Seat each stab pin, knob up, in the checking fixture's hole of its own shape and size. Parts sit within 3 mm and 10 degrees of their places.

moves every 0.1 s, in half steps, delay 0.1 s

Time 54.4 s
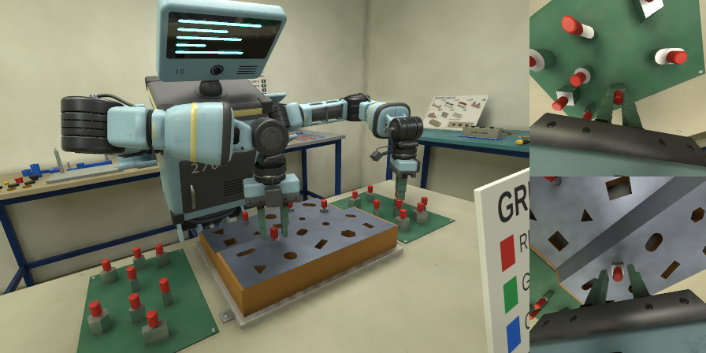C517 R497572381500600500599500511034e422505372 L599583449500600500521500598015e589515525

R498480500500492500500 L498446498500498500500
R496466501500490500500 L490420492500496500500
R490460500500486500500 L474410480500494500500
R477464496500486500500 L450428460502492500500
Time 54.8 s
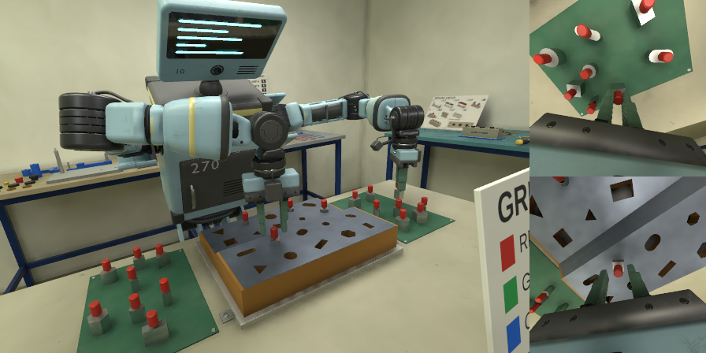C517 R497568381500600500599500516034e421504372 L599573448500600499520501598015e588513526

R460472493500486500500 L431454443502492500500e504464444
R445484489500486500500 L421474433500494500500e502462433
R437496489500486500500 L416490430498492500500e500466429
R433504492500486500500 L415500432500492500500e497470423
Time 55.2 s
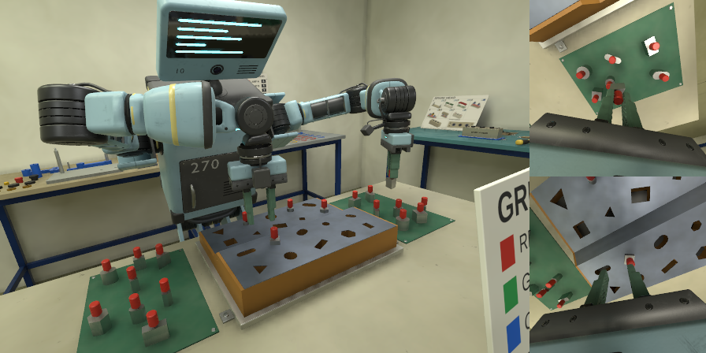C517 R489562380500600500596500527034e413500370 L585561438501600500514500599015e589506515

R435504491500486500500 L417500432500492500500e492470418
R433510490500486502500 L416500430500492502500e487472417
R435512489500486502500 L417500432498492500500e481474414
R433512492500486500500 L414500430498494500500
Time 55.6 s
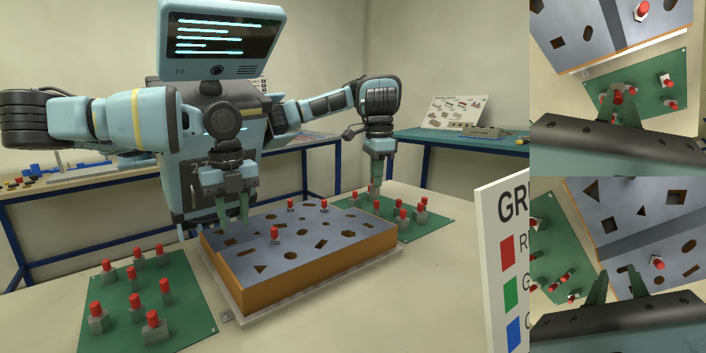C517 R475563378500600500593500537034e399502368 L567561423500600500508499600015e587500497

R433512492500486500500 L415500432500494500500
R435512489500486500500 L417498432500492500500
R435512489500486500500e436506507 L417500432498492500500
R435510491500486500500e435504512 L417500432498492500500
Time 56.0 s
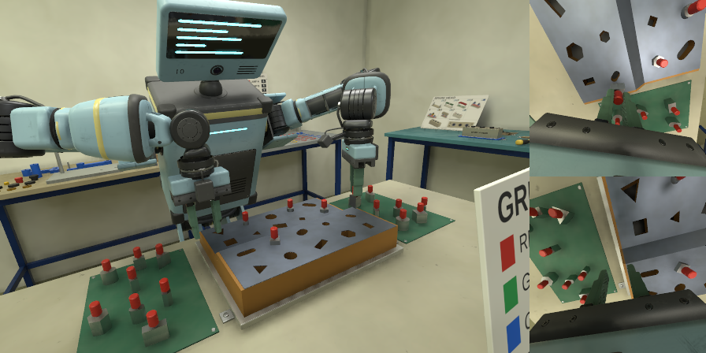C517 R461565376500600500588500547034e384504368 L548561408500600501503499600015e581496478

R435510491500486500500 L414500430500492500500
R435512489500488502500 L417500432500492500500e438492415
R435512489500486502500 L417500432498492500500e435494422
R435512491500486500500 L417500432498492500500e432498429
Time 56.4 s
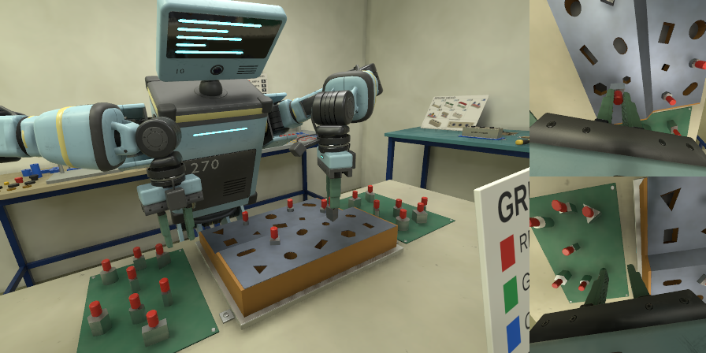C517 R447568374500600500583500555034e370506371 L530562393500600501496499600015e569494459

R435512491500486500500 L417500432498494500500
R435514491500486500500 L417500432500494500500
R439516490500486500500 L415500432500492500500
R446518491500486500500 L415502432498492500500
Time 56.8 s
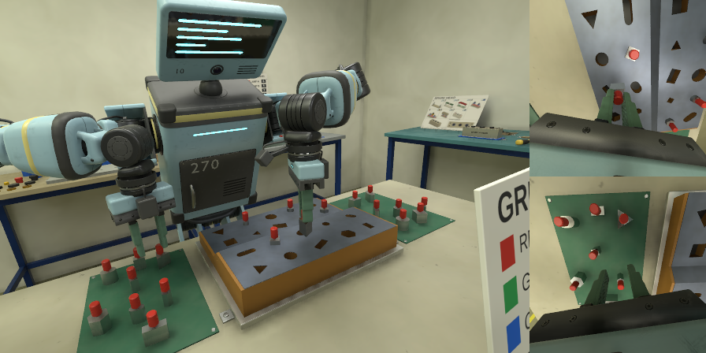C517 R433570372500600500577500564034e356510377 L512562379500600500491500600015e553495443

R456516494500486502500 L421500435498492500500
R469516497498486502500 L431502443498492500500
R479516498500488500500 L445506455498494500500
R487514498500490500500 L464510470
